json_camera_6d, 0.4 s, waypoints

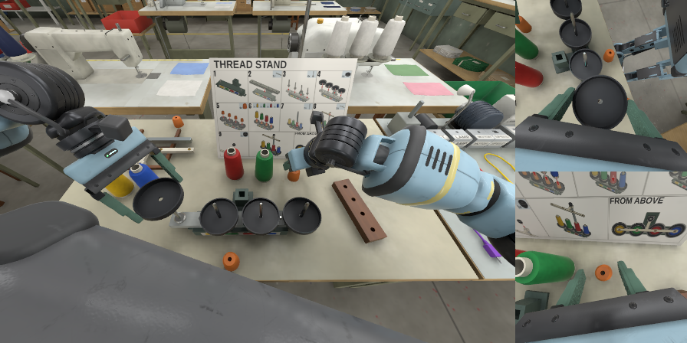R 117 -22 508, -14 13 98, 96 -22 17, 58. L -198 47 338, 43 72 55, -49 69 -53, 91. Base. Head 17 53. Camera 1221, 0 -60 -80
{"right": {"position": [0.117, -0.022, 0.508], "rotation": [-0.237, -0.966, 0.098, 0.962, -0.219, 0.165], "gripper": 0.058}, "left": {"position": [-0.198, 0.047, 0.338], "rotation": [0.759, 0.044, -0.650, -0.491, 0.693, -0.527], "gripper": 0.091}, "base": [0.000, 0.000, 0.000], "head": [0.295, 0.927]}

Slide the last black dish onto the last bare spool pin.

{"right": {"position": [0.116, -0.022, 0.509], "rotation": [-0.241, -0.964, 0.108, 0.961, -0.222, 0.164], "gripper": 0.058}, "left": {"position": [-0.192, 0.052, 0.342], "rotation": [0.757, 0.043, -0.652, -0.495, 0.690, -0.528], "gripper": 0.075}, "base": [0.000, 0.000, 0.000], "head": [0.295, 0.927]}
